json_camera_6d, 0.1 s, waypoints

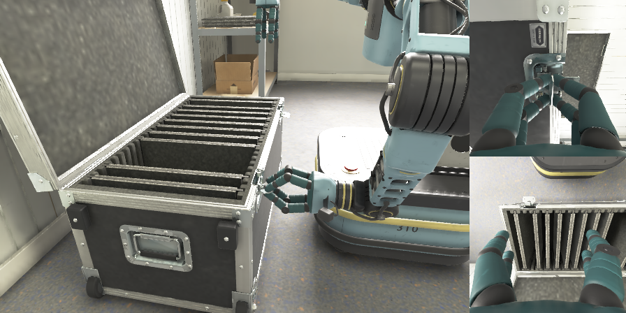R 100 -369 968, 3 90 43, -22 43 -88, 112, tips 19 -66 131, 19 66 131, -19 66 131, -19 -66 131. L 79 70 685, -98 -6 21, -3 -91 -40, 0, tips 19 11 129, 19 -1 129, -19 -2 129, -19 10 130. Camera 642, -3 -90 -43
{"right": {"position": [0.100, -0.369, 0.968], "rotation": [0.976, 0.066, -0.209, -0.216, 0.428, -0.877], "gripper": 0.112, "thumb": [0.019, -0.066, 0.131], "index": [0.019, 0.066, 0.131], "middle": [-0.019, 0.066, 0.131], "ring": [-0.019, -0.066, 0.131]}, "left": {"position": [0.079, 0.070, 0.685], "rotation": [-0.216, 0.400, -0.891, -0.029, -0.914, -0.404], "gripper": 0.000, "thumb": [0.019, 0.011, 0.129], "index": [0.019, -0.001, 0.129], "middle": [-0.019, -0.002, 0.129], "ring": [-0.019, 0.010, 0.130]}}

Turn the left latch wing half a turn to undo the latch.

{"right": {"position": [0.100, -0.369, 0.969], "rotation": [0.976, 0.066, -0.208, -0.216, 0.427, -0.878], "gripper": 0.112, "thumb": [0.019, -0.066, 0.131], "index": [0.019, 0.066, 0.131], "middle": [-0.019, 0.066, 0.131], "ring": [-0.019, -0.066, 0.131]}, "left": {"position": [0.077, 0.068, 0.684], "rotation": [-0.214, 0.596, -0.774, -0.070, -0.800, -0.597], "gripper": 0.000, "thumb": [0.019, -0.015, 0.114], "index": [0.019, 0.035, 0.097], "middle": [-0.019, 0.033, 0.098], "ring": [-0.019, -0.027, 0.101]}}
